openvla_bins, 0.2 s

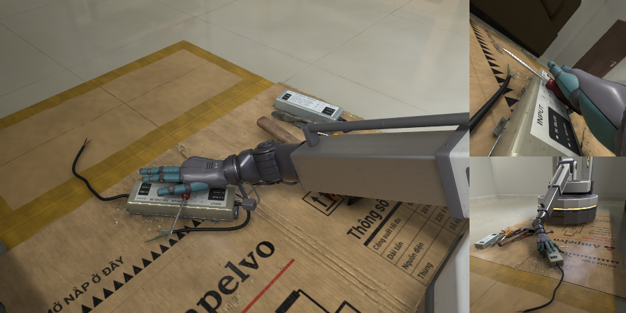R -122 94 839, -50 60 63, -86 -41 -29, 26, tips 56 104 74, 27 140 92, 4 150 97, -13 52 120, -24 42 100. Camera 655, 0 -73 -68

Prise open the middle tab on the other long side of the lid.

128 128 128 128 128 128 70 128 128 128 128 128 128 128 128 128 127 141 132 128 128 129
